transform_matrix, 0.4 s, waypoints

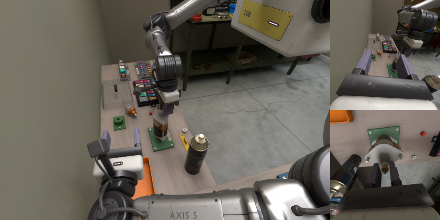R 407 45 176, 0 0 -100, 9 -100 0, 23. L 571 210 268, -12 -99 0, -99 12 0, 62. Base. Camera 542 468 591, -21 -69 -69, -96 27 3
right matrix: 0.996 0.089 0.000 0.407 0.089 -0.996 0.000 0.045 0.000 0.000 -1.000 0.176; gripper: 0.023
left matrix: 0.003 -0.993 -0.122 0.571 -0.002 0.122 -0.993 0.210 1.000 0.004 -0.002 0.268; gripper: 0.062
base: 0.000 0.000 0.000

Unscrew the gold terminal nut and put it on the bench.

right matrix: 0.919 -0.395 0.000 0.408 -0.395 -0.919 0.000 0.045 0.000 0.000 -1.000 0.176; gripper: 0.000
